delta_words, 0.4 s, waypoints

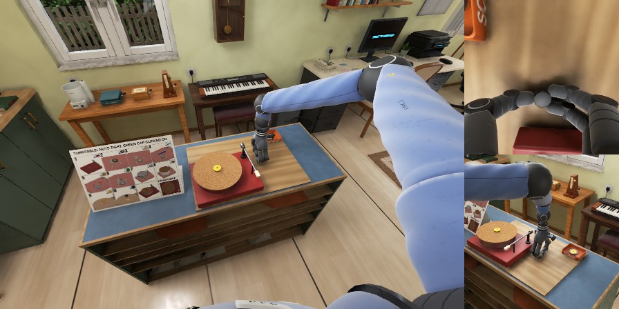R 150 805 751, 1 100 0, 32 0 -95, 20, tips 0 -23 158, 15 20 160, -15 19 160. Base. Head -7 46. Camera 1679, 0 72 69, 100 0 0

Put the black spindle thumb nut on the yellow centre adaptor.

R left 26 up 113 near 20 ccw 24 close 14t500507498i500493497m500495498 B500500500
